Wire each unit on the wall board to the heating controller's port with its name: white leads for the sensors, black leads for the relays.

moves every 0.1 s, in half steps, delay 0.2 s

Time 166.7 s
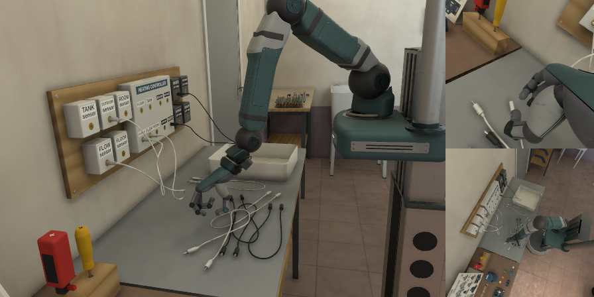C517 R485616470498595470400500508012t518528606i517566608m506544574e540480495

R522546491473522506500
R514532495481514503500
R506516497490508501500
hold
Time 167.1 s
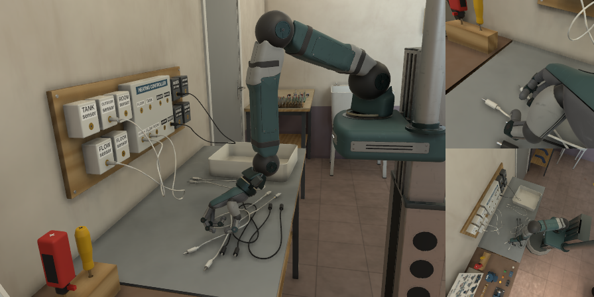C517 R490627467486586450404500528012t518528606i517566608m506544574e532495490

hold
hold
R488512484501496501500
R476524468500494503500
R467534455499494501500
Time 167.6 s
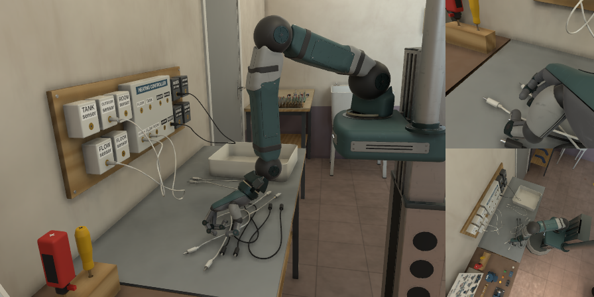C517 R490628467485584448405501530012t518528606i517566608m506544574e531498490

R463538453500492500500
R472540463501494501500
R484536479
R492530491
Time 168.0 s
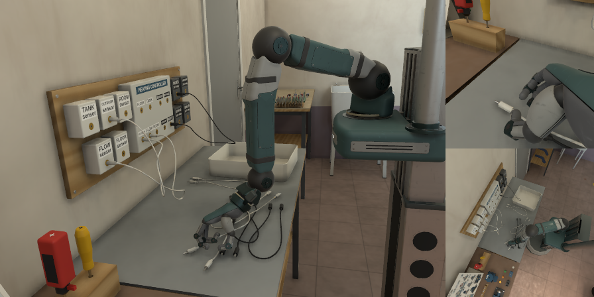C517 R483635458487584447403500525012t518528606i517566608m506544574e529505485

R499524499500500500500
R500514500
hold
hold
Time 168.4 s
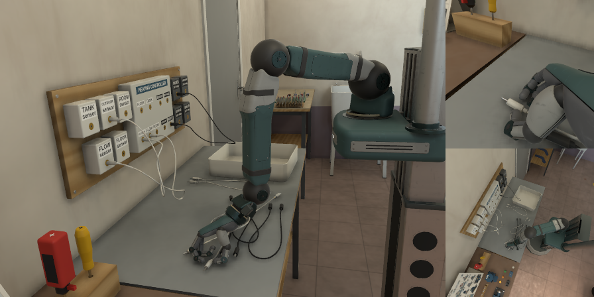C517 R481642455487584447403500523012t518528606i517566608m506544574e528513483

R501500501t500505500i500495500
hold
Ri501495500
Ri501495500
Rt500501500i501495500
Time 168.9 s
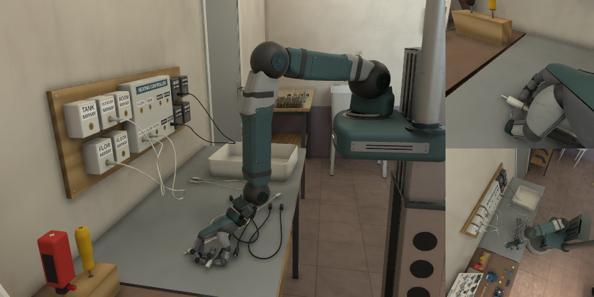C517 R481643455487584447403500523007t518531607i518563608m506544574e527513483

Rt500501500i500495500
Rt500503500i500495500
Rt500500499i500499499
Rt501502498i501497497m500500499
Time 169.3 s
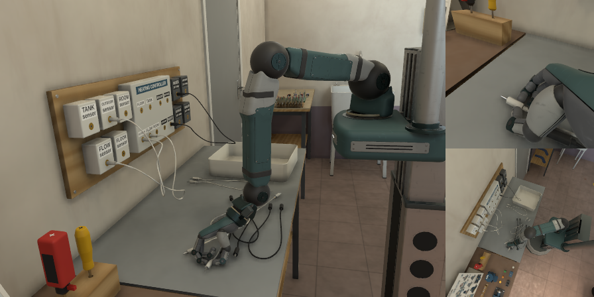C517 R481643455487584447403500523003t518533607i519558608m506544574e527513483

Rt501505497i501495496m500500497
Rt501506497i501494497
Rt500506497i501493497m500500497
Rt500506498m500500497
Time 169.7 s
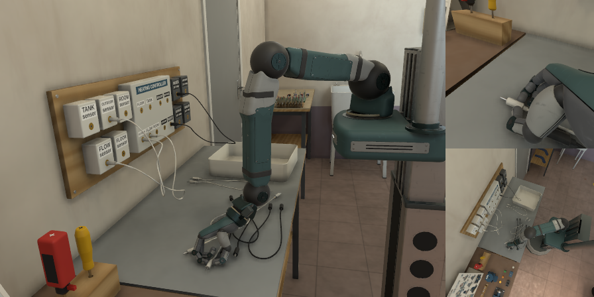C517 R481643455487584447403500523001t518534606i519556607m506544573e527513483

Rm500500497
Rm500500497
Rm500500497
R500496500
